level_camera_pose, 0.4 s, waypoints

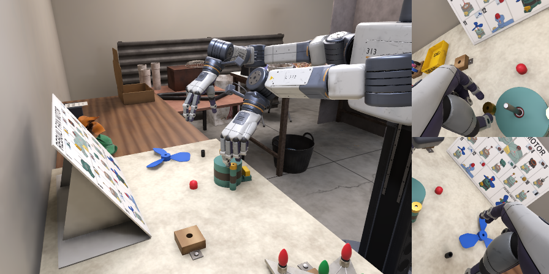R -18 301 939, 0 100 -1, -72 -1 -69, 96, tips 15 -10 124, 23 104 125, 7 105 126, -10 40 66, -21 38 59. L 68 367 723, 0 100 0, 70 0 72, 14, tips 15 -27 124, 15 -68 125, 7 -43 74, -9 -40 66, -21 -39 60. Base. Camera 462, -1 38 92, 100 2 0
R495575485500600499428499431096t500500500i500500500m500500500r500500500l500500500 L517592431500600500570500572014t500500500i500500500m500500500r500500500l500500500 B500500500

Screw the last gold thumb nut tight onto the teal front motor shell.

L517592431500600500570500572070t500533500i504468500m498465546l500500499
